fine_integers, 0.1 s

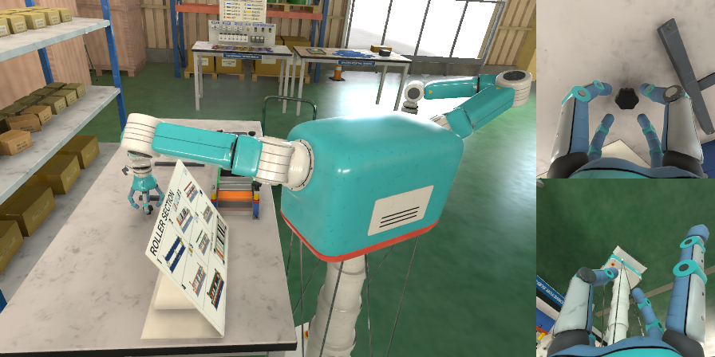R 274 -422 1067, 1 1 -100, -99 12 -1, 32, tips 0 -23 123, 92 0 112, 0 23 123, -94 0 111. L 481 518 889, 0 0 -100, 98 -21 0, 54, tips 0 34 123, 33 0 123, 0 -34 123, -34 0 123. Base. Camera -580 625 1586, 76 -42 -49, -45 -89 6
27381,-42223,106717,-20792,23422,13,3179,0,-2254,12317,9223,0,11201,0,2265,12302,-9384,0,11068,48148,51771,88940,-24433,-19733,-18,5395,0,3374,12316,3347,0,12319,0,-3361,12283,-3375,0,12303,0,0,0

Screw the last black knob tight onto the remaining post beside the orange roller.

27359,-42226,106720,-20793,23422,15,3227,0,-2245,12316,9614,0,10810,0,2331,12263,-9693,0,10764,48111,51742,87508,-24257,-19943,-10,5398,0,3410,12310,3341,0,12311,0,-3312,12276,-3386,0,12297,-2,0,-1
